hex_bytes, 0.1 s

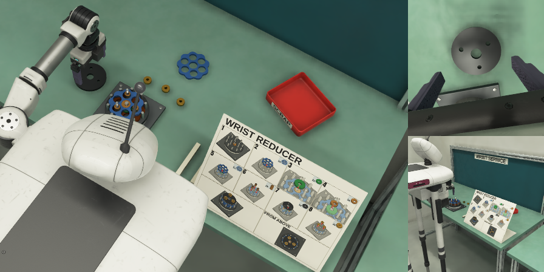R -216 1721 1159, 0 100 0, 51 0 86, 110. Base. Camera 1791, 7 88 48, 100 -7 0

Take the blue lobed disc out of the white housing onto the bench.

7207C1745800800800000800800800
